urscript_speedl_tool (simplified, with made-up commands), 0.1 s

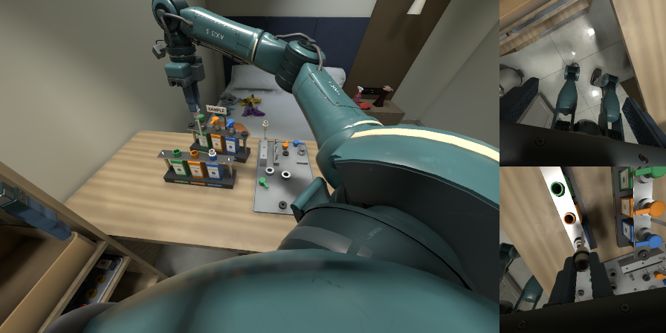R -168 228 492, 0 100 0, 25 0 97, 18. L -295 215 55, 0 100 0, 71 0 71, 110. Base. Head -45 45. Camera 546, 0 71 71, 100 0 0

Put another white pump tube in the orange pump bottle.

right: speedl(in_tool([0.071, -0.061, 0.037, 0.00, -0.01, -0.07]), a=5)
right: rq_move(218)
left: speedl(in_tool([0.000, 0.000, 0.000, 0.00, 0.00, 0.00]), a=5)
left: rq_move(0)
set_base([0.000, 0.000, 0.00])
set_head([0.00, 0.00])
